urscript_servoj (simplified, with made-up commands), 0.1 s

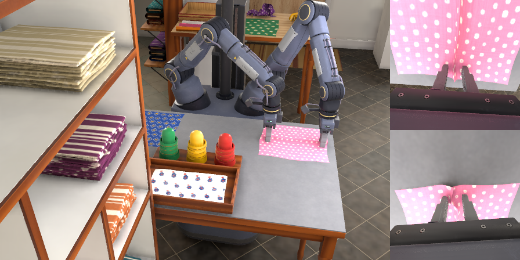R joints -60 61 -4 76 -8 60 153, 332 228 13, 0 0 -100, -100 0 0, 27. L joints 30 12 -6 111 -21 47 -113, 332 437 13, 0 0 -100, -100 0 0, 26. Torso joints 399. Base. Camera 1716 233 940, -82 -18 -55, -20 98 -2
right: servoj([-1.0557, 1.0700, -0.0764, 1.3209, -0.1342, 1.0521, 2.6641])
right: rq_move(193)
left: servoj([0.5218, 0.2052, -0.1026, 1.9384, -0.3604, 0.8233, -1.9699])
left: rq_move(194)
set_torso([0.399])
set_base([0.000, 0.000, 0.0000])

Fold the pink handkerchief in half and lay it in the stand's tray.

right: servoj([-1.0557, 1.0722, -0.0764, 1.3252, -0.1340, 1.0473, 2.6645])
right: rq_move(212)
left: servoj([0.5173, 0.2118, -0.1050, 1.9405, -0.3703, 0.8228, -1.9585])
left: rq_move(211)
set_base([0.000, 0.000, 0.0002])
